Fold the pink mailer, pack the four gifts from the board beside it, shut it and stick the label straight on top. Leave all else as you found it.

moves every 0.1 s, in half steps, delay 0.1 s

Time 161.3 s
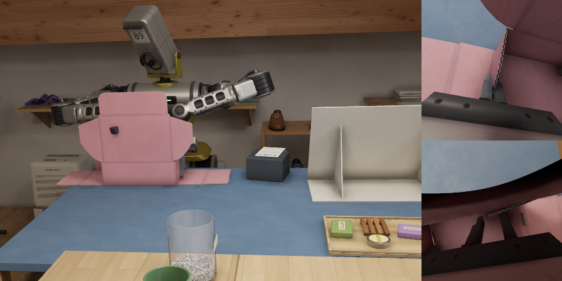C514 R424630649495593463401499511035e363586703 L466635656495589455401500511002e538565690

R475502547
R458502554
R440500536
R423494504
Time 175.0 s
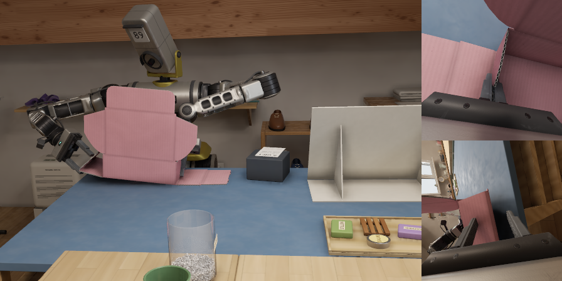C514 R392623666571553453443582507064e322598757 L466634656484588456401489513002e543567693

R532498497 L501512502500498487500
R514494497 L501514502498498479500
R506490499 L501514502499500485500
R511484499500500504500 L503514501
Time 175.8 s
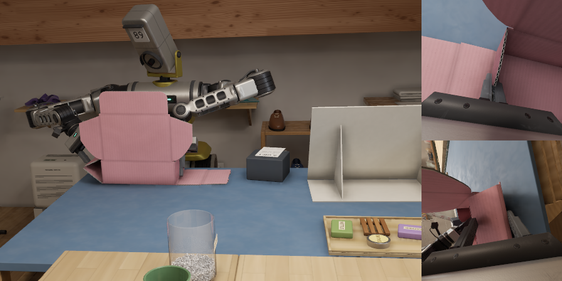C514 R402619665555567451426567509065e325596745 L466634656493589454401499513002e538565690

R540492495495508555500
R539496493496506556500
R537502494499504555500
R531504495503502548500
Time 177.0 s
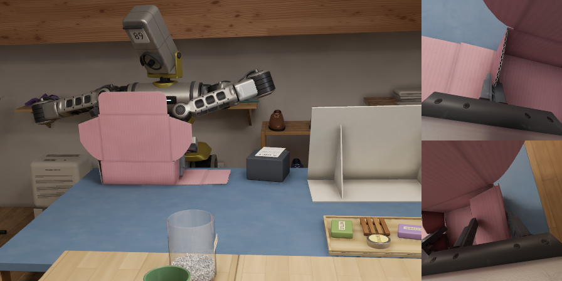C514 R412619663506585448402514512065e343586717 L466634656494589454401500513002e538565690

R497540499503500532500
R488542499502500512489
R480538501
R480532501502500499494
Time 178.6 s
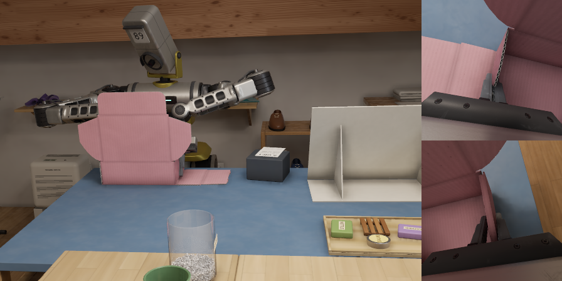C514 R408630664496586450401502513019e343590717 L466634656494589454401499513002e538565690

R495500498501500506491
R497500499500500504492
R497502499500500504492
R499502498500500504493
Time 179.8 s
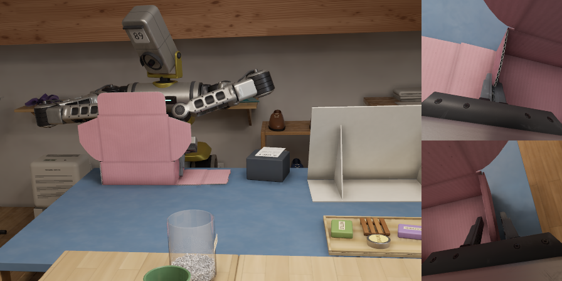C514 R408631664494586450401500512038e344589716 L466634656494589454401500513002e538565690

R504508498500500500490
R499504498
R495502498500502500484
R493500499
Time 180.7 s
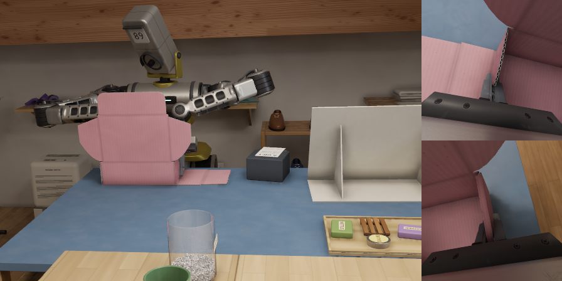C514 R407631664493587450401500513009e343589716 L466634656494589454401500513002e538565690

hold
hold
hold
R504512500499500498509 L504518500501498497509
R504524500
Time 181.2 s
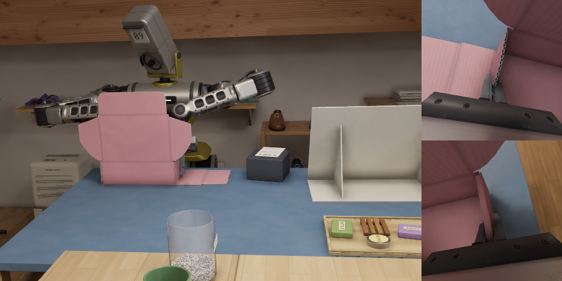C514 R407631664493587450401499513009e343589716 L466634656494589454401499513002e538565690

R504528500500500500509
R504530500500500500509 L503516501500500500531
R504528500
hold
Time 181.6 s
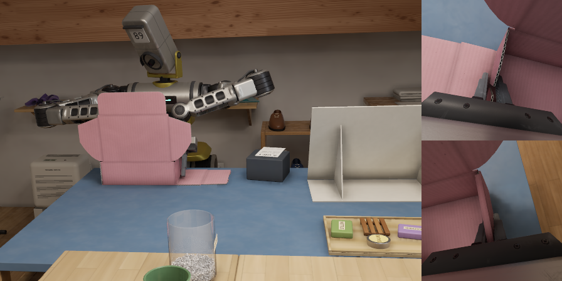C514 R407632664493587451401500513010e343590716 L466635656494589455401500512034e538565690

hold
R504526500
hold
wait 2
R504512500498498501490 L506468508
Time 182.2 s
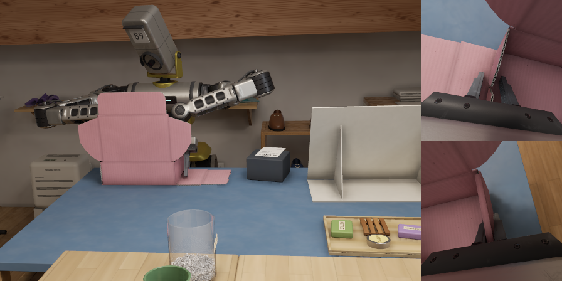C514 R407632664494587451401500513010e343590716 L466635656494590456401500512034e538565690

R504502500 L509424518
R503498501 L512396519
L522400516498500501496
L553424502506502511500
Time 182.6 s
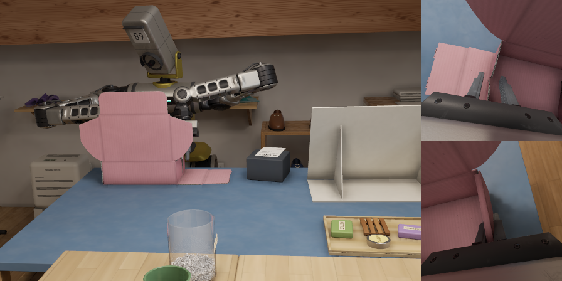C514 R408632664494587450401500512009e343590716 L469616660494589455401499512030e543558696

L582452489514502522488e598526571
L600480479520504530500e603552581
L603498478522506534490e587562581
L605510477523506535500
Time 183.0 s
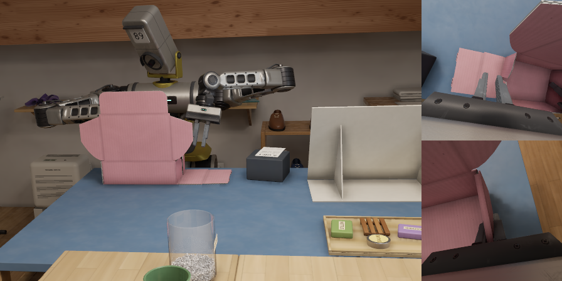C514 R407632664494587450401500512009e343590716 L489610656474591468404477514006e564568713

L604514475522506538494
L602516476522506538500
L597514479521506532500
L561508486512504519500
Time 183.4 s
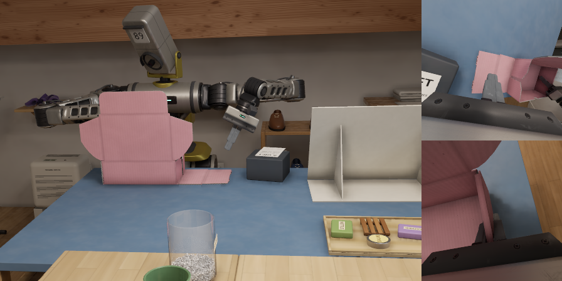C514 R407632664494587450401500512009e343590716 L511613651448584484414450511000e572578723

L520502494504502507500
hold
hold
hold
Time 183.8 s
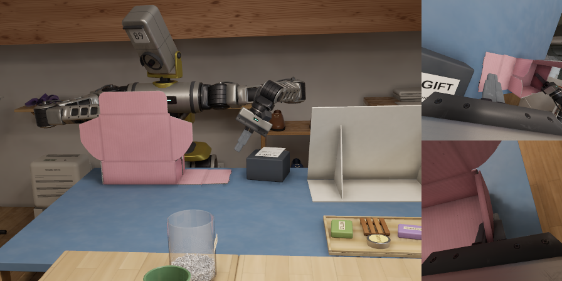C514 R407632664494587450401500512009e343590716 L514613650445583486416447511000e572578723

hold
L499500503
hold
hold
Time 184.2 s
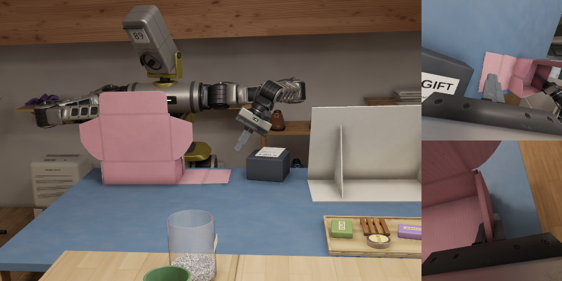C514 R407632664494587450401500512009e343590716 L514613651446583486416447511000e572578724

hold
R497498499498500488500
R495496498495500473500 L498504501
R494496501496500466500 L495514503
R494498501497502468500 L492526502
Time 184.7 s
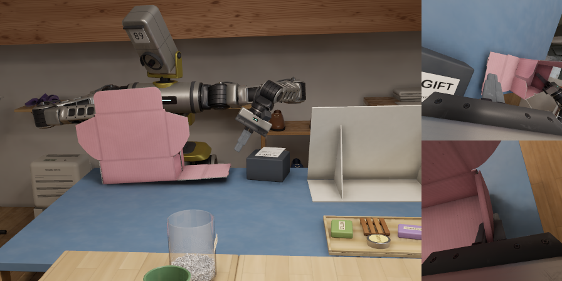C514 R407631664505586449402512512009e337592723 L513613651446583486416447511000e572579724

R496500500497502481500 L490532503
R498500501499500494500 L484532504
L463524506
L442512505
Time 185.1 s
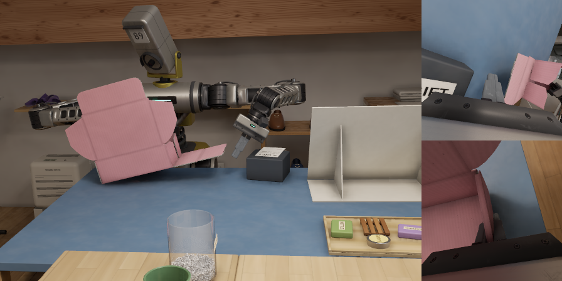C514 R406631664514584448404524512009e335593726 L510620651446583486416447511000e572580723

R502500499501500506500 L454482503499496507500
R504500498502500517500 L479460502498494514500
R506498499502500521500 L488466502497494520500
R504500500502500521500 L483488502495494521500
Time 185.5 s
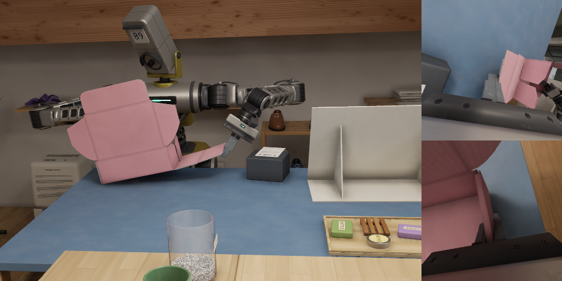C514 R407631664507585449402516513009e338592722 L502615652441579484419441509000e572579723

R504502500502500521500 L479502502493494517500
R504504500502500521500 L474502502490492512500
R502504499501500515500 L462480504489490506500
L447458507486488498500e496482497
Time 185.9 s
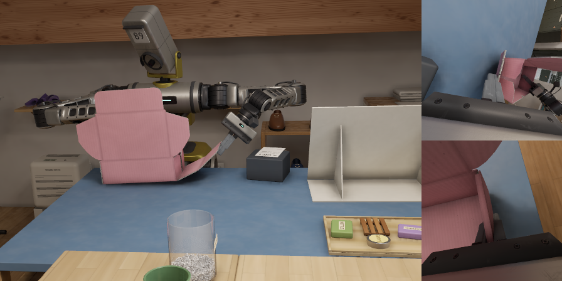C514 R407632664494586450401501513009e343590716 L497615653434571476426434509000e573581726

L436450506486490490500
R500500500 L434456507486492482524
L437474508488492481500
L443488507486492482540
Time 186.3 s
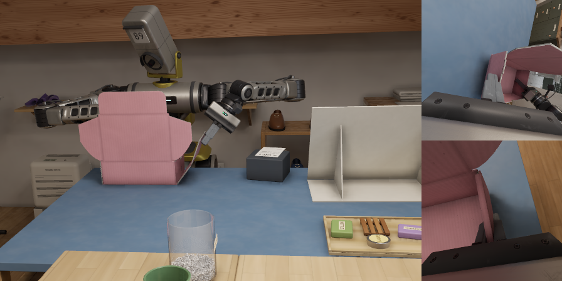C514 R407632664494587450401500513009e343590716 L484605654442573464419442510015e569574719

L448500504488494486528
L453510504491494487538
L466520504493496481500
L479522502496500475500
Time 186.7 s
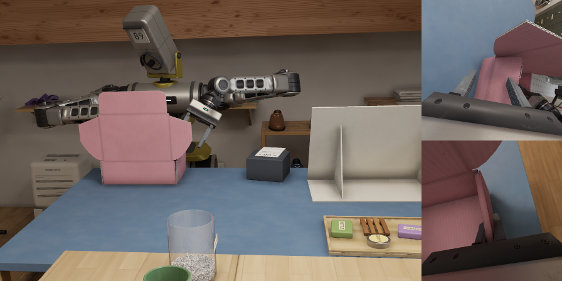C514 R407632664494587450401500513009e343590716 L473606656453576455413452510078e562568711

L479526504498500470500
L475524504498500465500
L472528503496500462500e429454451
L477528503497500463503e428458457
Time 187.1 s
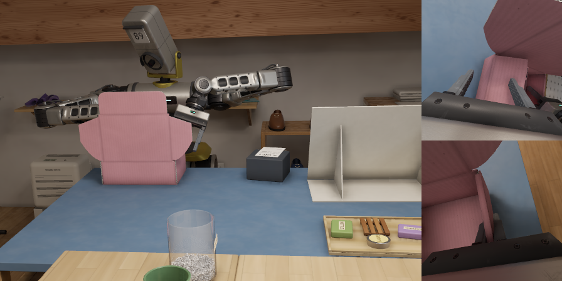C514 R407632664494587451401500513009e343590716 L468610656472583452404474511078e550560701

L486518503500500478500
L494506501501502493500
hold
hold
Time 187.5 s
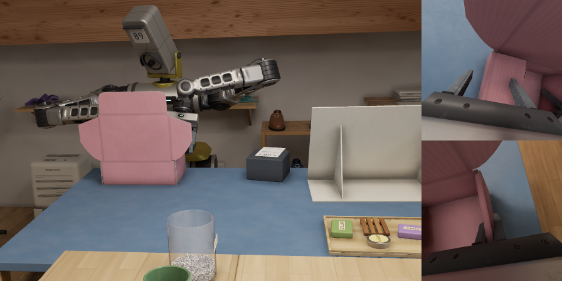C514 R407632664494587450401500513009e343590716 L465614657484586451401488511081e544557698

hold
hold
L494514501497500486497
L488526502498500474485
L485538501499500480500
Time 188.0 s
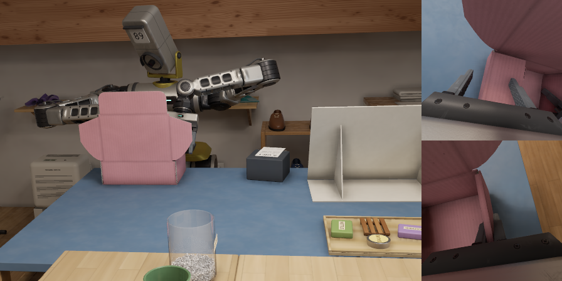C514 R407632664494587450401500513009e343590716 L464615657489586450401494512066e539555695

L489544501501500493488
L498546501
L506544499500500500490
L515538499
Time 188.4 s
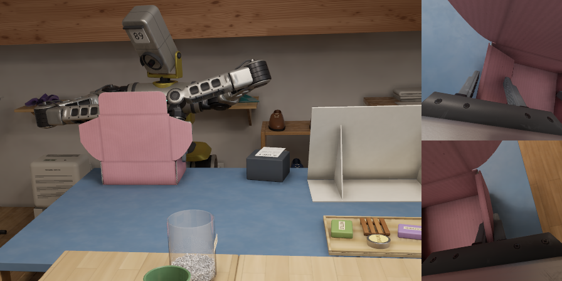C514 R407632664494587451401500513009e343590716 L463624657494587450401500511044e535558691

L520532499500500500494
L512526498
L504524498
L500516500
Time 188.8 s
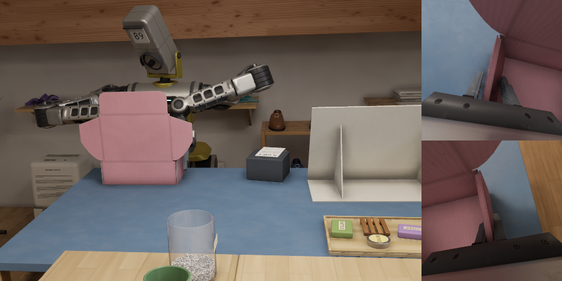C514 R407632664494587451401500512009e343590716 L465630657494586450401500511038e537561691

L500504500500500500490
L504498500e502492504
L512496498499500498490
L514494497501500497490
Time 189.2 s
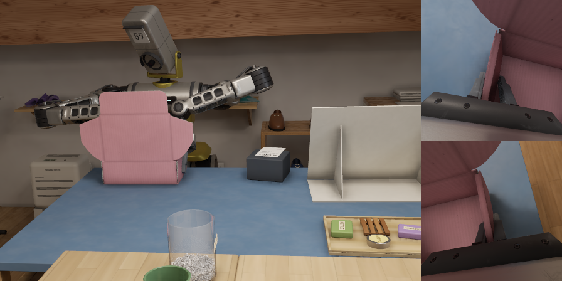C514 R408632664494587450401501512009e343590716 L465631657493586450401499512027e538561691

R496500500 L510496497501498497490
L508498498498498496490
L506498499
hold
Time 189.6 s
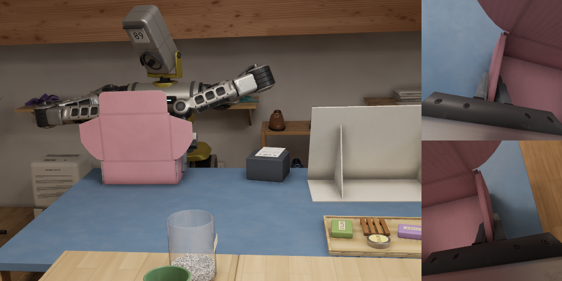C514 R408632664494586450401501512009e343590716 L466631657493586450401499512015e538561692

L504498498501500497493
L504500498501500497493
L502498499500500500495
L500498500500498500495
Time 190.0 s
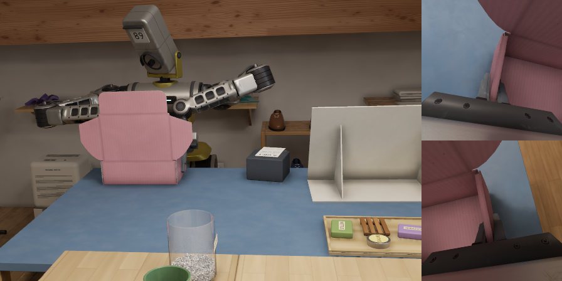C514 R407632664494587450401500513009e343590716 L467631656494587450401500512009e538561692

L500498500
hold
L502496499
hold
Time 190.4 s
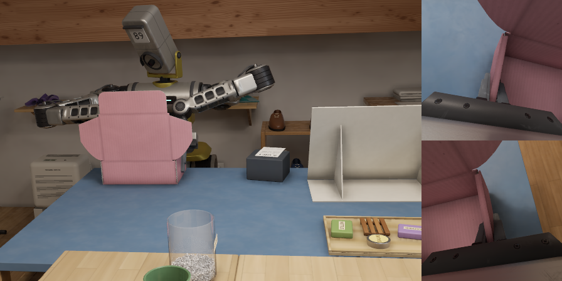C514 R408632664494587450401500512009e343590716 L467631656494586450401500512009e538561692

hold
hold
R498502501499500503509 L500512500501500502509
L500524500
R500500500 L501526502502498499509
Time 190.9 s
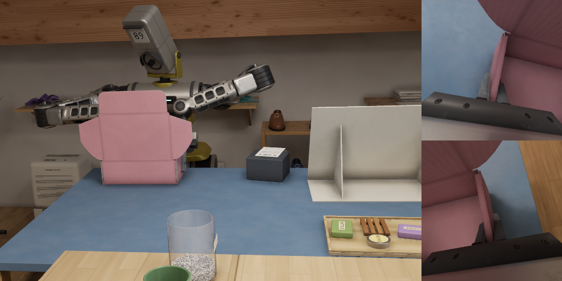C514 R407632664494587451401500513010e343590716 L467631656493586450401499512010e538561692

R501500497498500501509 L504526503501498497509
hold
L503522501
hold
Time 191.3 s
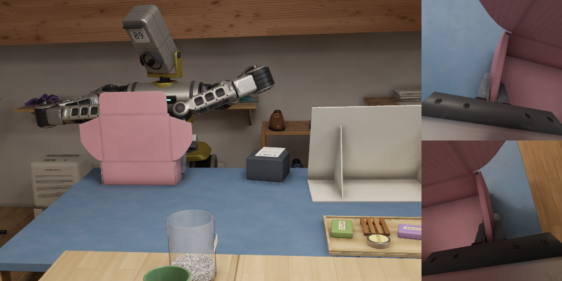C514 R407632664493587451401500513010e344590716 L467632656494587452401500512010e538562691

hold
hold
R501500497498498501490 L503508501497500499490
R502500499 L503498501
R505500504498496501500 L504496507496500500500
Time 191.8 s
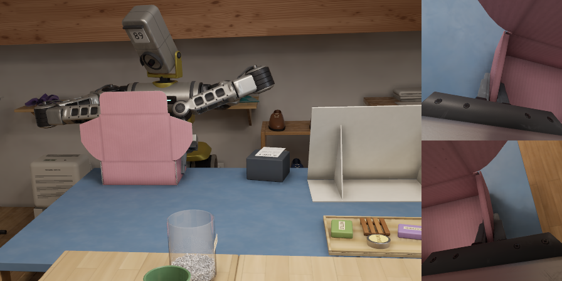C514 R407631664494587450401500512009e343590716 L467632657494587452401500512009e538562691

R506500511 L507496514496498500500
R509502518500496500500 L510498524497496499500
R511502521502494499500 L513500529498496501500
R510502520 L511500526500496500500
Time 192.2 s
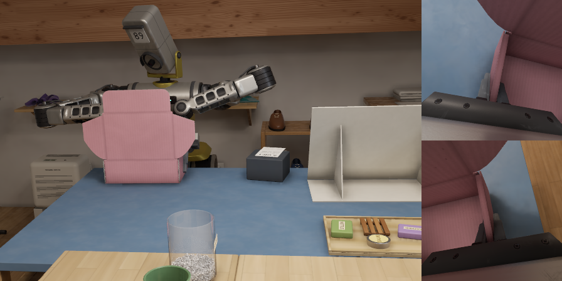C514 R409631667495586449400500509009e343590716 L469632661495587451400500509009e540561693

R507502514503496501500 L509498518
R504502507 L506500511497498499500
R502502504501498502517 L502500504497498499517
hold
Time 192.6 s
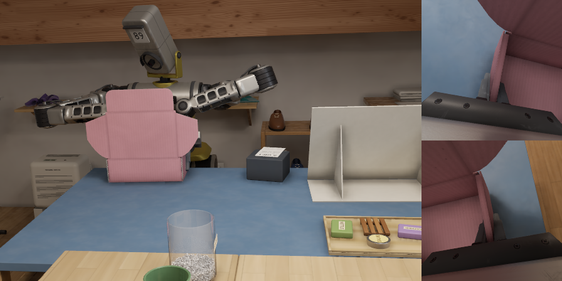C514 R411631669496586449400500508014e343590716 L470632664496587451400500507014e541561693

hold
hold
R500492500 L501494502
R500450504 L501456506
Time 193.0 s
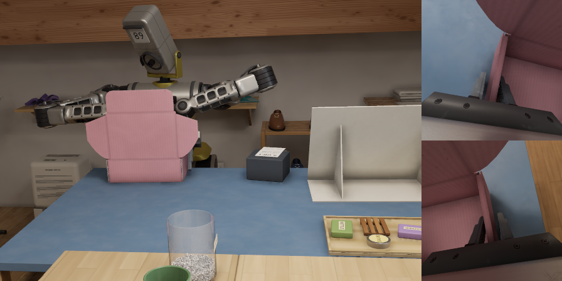C514 R410631669496587450400499508026e344590716 L470631664497587450400500507026e541561693

R498404513 L504414512e518456531
R476398535506502499500 L520402521503502501500e533456546
R451418557512504498500 L540416533509502500500
R432450576517504498500 L562444545514502497500
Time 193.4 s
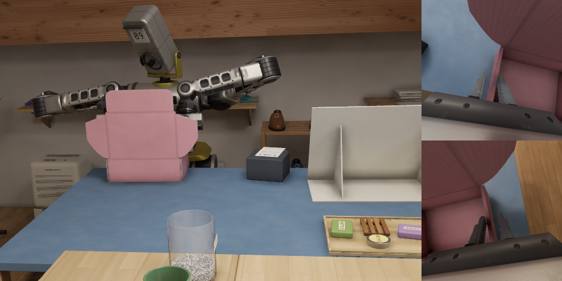C514 R408612676499588453400502507031e340580720 L473613669493588453401497510031e547553702

R400478586520508503500 L598472550520500492500
R501502497500500500500 L499502498500500500500
R496498500 L502498499500500500503
hold
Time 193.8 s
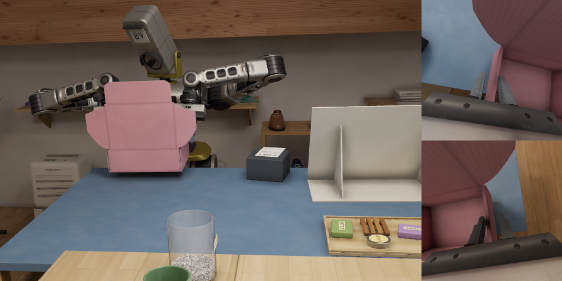C514 R408609680505589455400508505027e338580722 L472609672487589455401492513035e551554704

hold
hold
R496502500
hold
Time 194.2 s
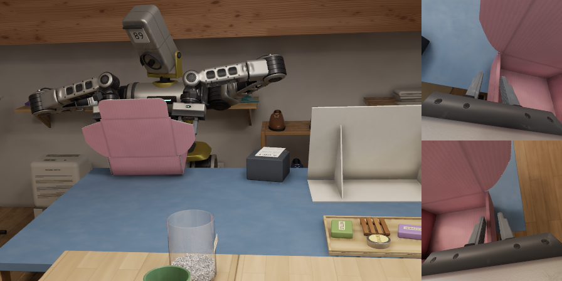C514 R408609680504589455400507505027e338579722 L473609672488589455401493513037e551554704

hold
R495502498501502502496 L505502497499498498496
hold
L506502499501500497496
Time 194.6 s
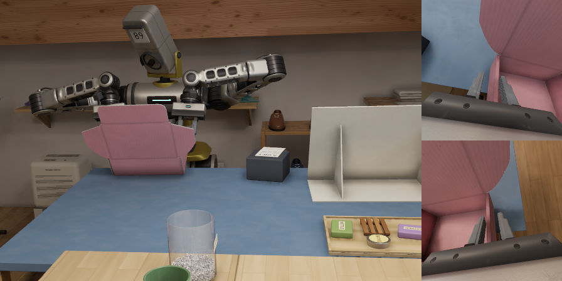C514 R408609680504589455400507505028e338579722 L473609672488588455401493512034e551554704

hold
R491504500500502504496 L508502498500498496496
hold
R489504501500502504496 L510502497500498496496
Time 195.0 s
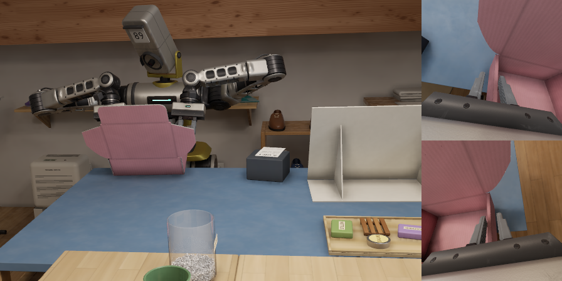C514 R408608680504589454400507505023e338579722 L472609672488589455401493513030e550553704

hold
R488504499502502504500
R488504499502502504496 L512504496500498496496
hold
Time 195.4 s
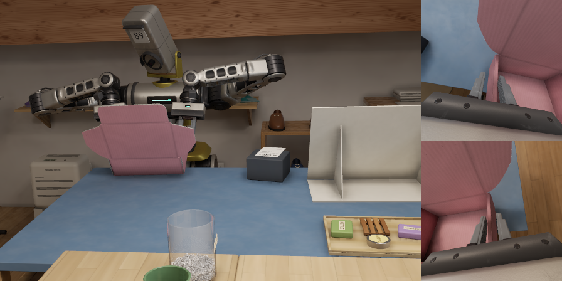C514 R409609681505589454400508505020e338580722 L472609672488589455401493513027e550554704

hold
hold
R486504498501502506496 L512502496500498496496
hold
hold
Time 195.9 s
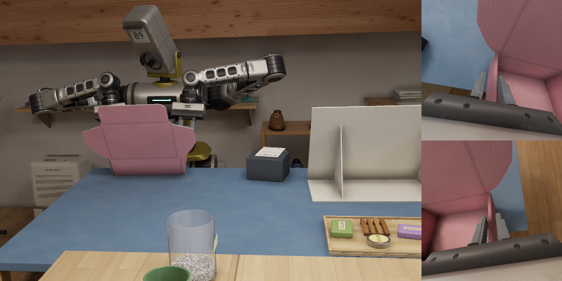C514 R409608680505589454400508504019e338580722 L472609672487589455401492513026e550554704

L512504498
R486504498501502506496 L512504498500498496496
hold
R484504499501504506496 L514504497499498494496
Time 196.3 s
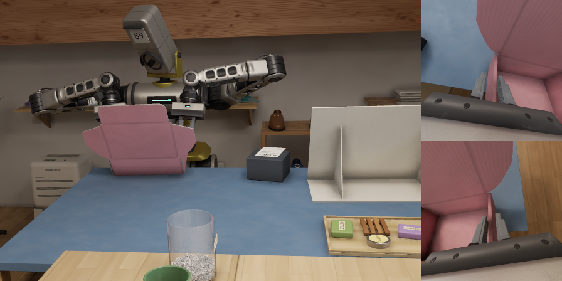C514 R409608680506589454400508504018e338580722 L472609673486588455401492513025e551554704

hold
hold
hold
R484504499503502505506 L515502494499496494506
hold
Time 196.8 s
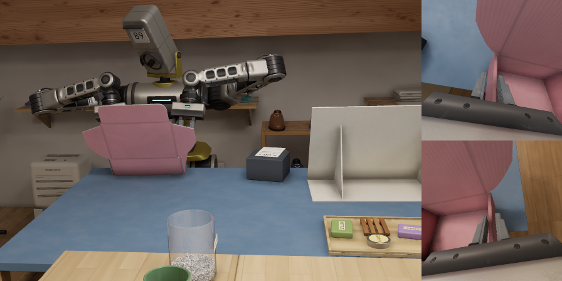C514 R409608680506589454400509504017e338580722 L471609673487588455401492513024e550554704

R482504500501504506506 L516504496
hold
hold
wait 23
R484502499 L512502496
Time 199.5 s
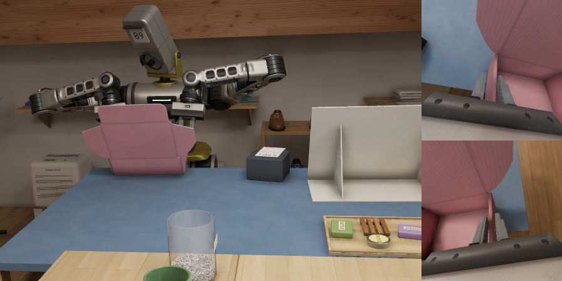C514 R409609680506589454401509504016e338580722 L471609673486588455401492513024e550554704

R487502500 L508502498
R490504498502502508506 L504504498502498495506
R493504499501502506500 L501502497
R495502498502502504506 L499502498500498496506
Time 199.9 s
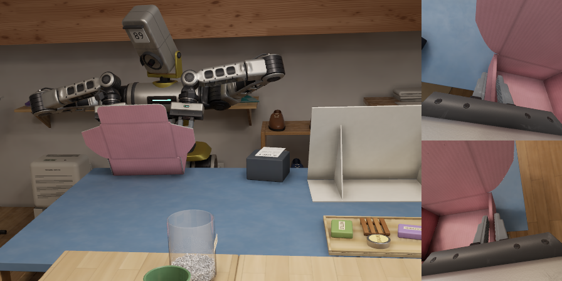C514 R409608680504589454400507505013e339579721 L471609673488589455401493513021e549553703

R499502498 L496502500
R499502498500502504506 L499502498501498497506
R497504499499502503506 L499502498499500498506
R497504499500500500506 L502502499499500498506
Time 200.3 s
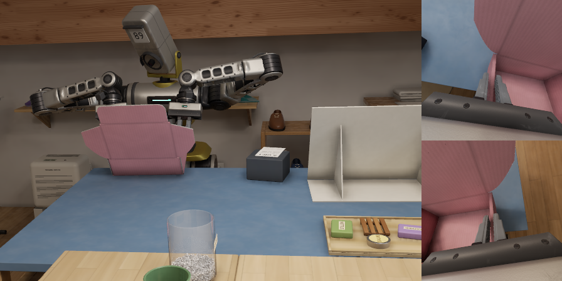C514 R410608680503589454400506506010e340579720 L470609673489589455401494512014e547552702

L502502499500500500506
L504502498502500499506
L504502498501500497506
L504502498499498498506
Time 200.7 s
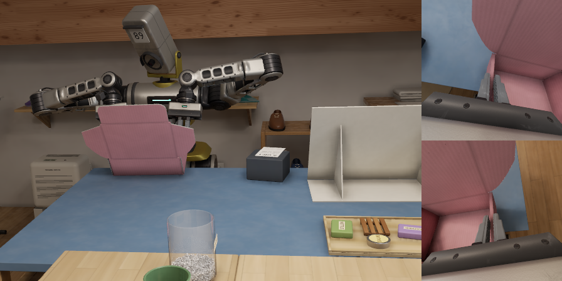C514 R410608680504589455400507505009e340579720 L469609673488589455401494513010e547552702

L505502497499498498500
R495502498501502502505 L505502497499500498505
R494500497 L504498495
R495496494 L505496493
